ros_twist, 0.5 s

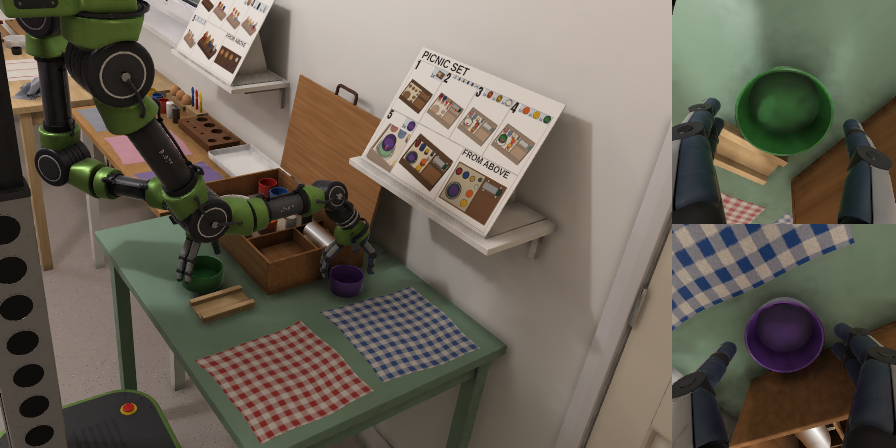R 659 -196 59, 0 0 -100, -94 34 0, 108, tips 0 -63 146, 12 62 147, -12 62 147. L 331 -6 57, 0 0 -100, 83 56 0, 126, tips 0 77 145, 12 -76 146, -12 -75 146. Base. Camera -219 -1369 1027, 50 71 -49, 84 -53 9

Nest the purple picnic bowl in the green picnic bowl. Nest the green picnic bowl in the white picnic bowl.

right_twist: {linear: {x: 0.001, y: 0.000, z: -0.015}, angular: {x: 0.00, y: 0.00, z: 0.00}}
right_gripper: {position: 0.108}
right_thumb: {thumb_x: 0.000, thumb_y: 0.000, thumb_z: 0.000}
right_index: {index_x: 0.000, index_y: 0.000, index_z: 0.000}
right_middle: {middle_x: 0.000, middle_y: 0.000, middle_z: 0.000}
left_twist: {linear: {x: 0.000, y: 0.000, z: -0.017}, angular: {x: 0.00, y: 0.00, z: 0.00}}
left_gripper: {position: 0.126}
left_thumb: {thumb_x: 0.000, thumb_y: 0.000, thumb_z: 0.000}
left_index: {index_x: 0.000, index_y: 0.000, index_z: 0.000}
left_middle: {middle_x: 0.000, middle_y: 0.000, middle_z: 0.000}
cmd_vel: {linear: {x: 0.000, y: 0.000}, angular: {z: 0.000}}
